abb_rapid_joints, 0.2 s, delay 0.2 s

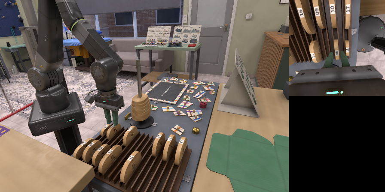R joints -39 36 101 0 44 -86, 427 218 82, 0 0 -100, -82 -57 0, 24. Torso joints 432. Base. Camera 998 94 464, -81 40 -43, 46 89 -5
MoveAbsJ [-39.4,35.7,100.8,0.0,43.6,-85.7], vmax, fine, tool0;
g_MoveTo 24.0;
Set_torso [431.6];
Set_base [0.0,0.0,0.0];

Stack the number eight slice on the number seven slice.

MoveAbsJ [-39.6,38.9,101.7,0.1,39.6,-85.5], vmax, fine, tool0;
Set_base [-0.1,-0.1,0.0];
